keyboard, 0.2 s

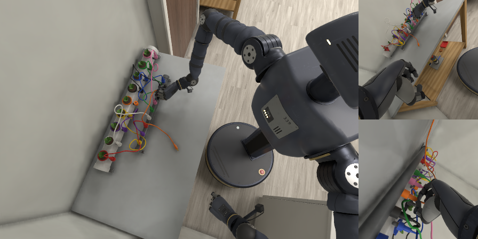R -193 1010 526, -94 17 30, -31 0 -95, 0, tips 17 39 106, 19 53 108, 7 45 62, -10 42 56, -22 42 51. L 129 968 -62, -1 100 0, 67 1 -74, 11, tips 17 -28 107, 18 -65 108, 6 -43 74, -10 -40 66, -21 -39 60. Base. Camera 1106, -5 94 33, 100 5 0

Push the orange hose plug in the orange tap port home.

R> r1 thumb -3 -15 9 index -4 18 10 middle 0 -2 7 ring 0 -2 4 little 0 -1 3
